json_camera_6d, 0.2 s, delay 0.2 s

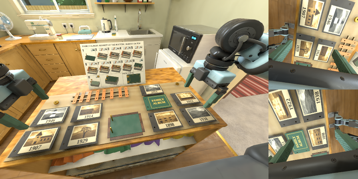R 256 17 369, -3 75 66, 17 65 -74, 110. L -336 68 301, 0 72 69, -16 -68 71, 106. Base. Head -9 43. Camera 448, 0 -73 -69
{"right": {"position": [0.256, 0.017, 0.369], "rotation": [0.984, -0.091, 0.151, 0.173, 0.652, -0.738], "gripper": 0.110}, "left": {"position": [-0.336, 0.068, 0.301], "rotation": [-0.986, 0.112, -0.120, -0.164, -0.682, 0.712], "gripper": 0.106}, "base": [0.000, 0.000, 0.000], "head": [-0.154, 0.758]}

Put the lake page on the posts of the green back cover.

{"right": {"position": [0.263, 0.014, 0.373], "rotation": [0.986, -0.123, 0.109, 0.163, 0.663, -0.730], "gripper": 0.110}, "left": {"position": [-0.336, 0.068, 0.301], "rotation": [-0.986, 0.112, -0.120, -0.164, -0.682, 0.712], "gripper": 0.106}, "base": [0.000, 0.000, 0.000], "head": [-0.154, 0.757]}
